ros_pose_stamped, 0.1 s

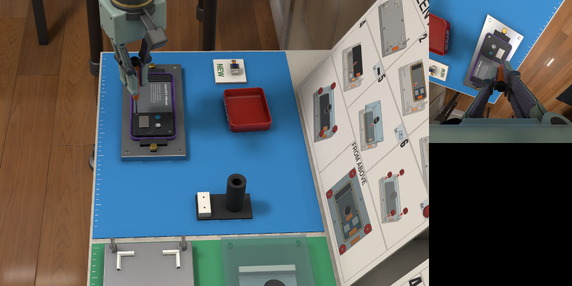R 701 2 104, 0 0 -100, 50 -87 0, 9. Camera 1552 73 851, -69 5 -72, 2 100 5
pose: {position: {x: 0.7013, y: 0.0023, z: 0.1035}, orientation: {x: 0.966, y: 0.259, z: 0.001, w: 0.001}}
gripper: {position: 0.0091}

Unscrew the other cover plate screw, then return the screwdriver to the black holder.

pose: {position: {x: 0.7013, y: 0.0010, z: 0.1025}, orientation: {x: 0.881, y: 0.473, z: 0.002, w: 0.000}}
gripper: {position: 0.0004}
